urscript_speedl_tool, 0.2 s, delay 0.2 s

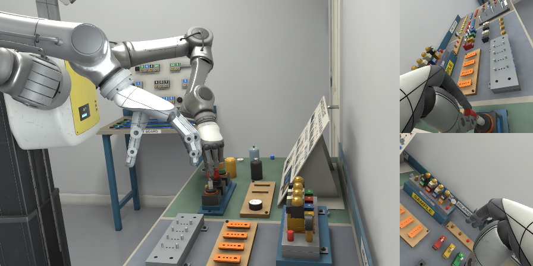R -90 229 761, 0 100 0, 100 0 -8, 104, tips 9 -10 133, 25 112 135, 7 113 135, -11 113 131. L -3 413 1192, 1 100 -3, -27 3 96, 3, tips 16 -37 134, 17 -63 135, 7 -49 68, -11 -47 60. Base. Camera 535, -2 24 97, 100 8 0

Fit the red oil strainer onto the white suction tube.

speedl(in_tool([0.000, 0.000, 0.000, 0.00, 0.00, 0.00]), a=5) # right
rq_move(0) # right
set_thumb([0.000, 0.000, 0.000]) # right
set_index([0.000, 0.000, 0.000]) # right
set_middle([0.000, 0.000, 0.000]) # right
set_ring([0.000, 0.000, 0.000]) # right
speedl(in_tool([0.002, -0.001, 0.020, 0.00, 0.00, 0.00]), a=5) # left
rq_move(255) # left
set_thumb([0.000, 0.000, 0.000]) # left
set_index([0.000, 0.000, 0.000]) # left
set_middle([0.000, 0.000, 0.000]) # left
set_ring([0.000, 0.000, 0.000]) # left
set_base([0.000, 0.000, 0.00])
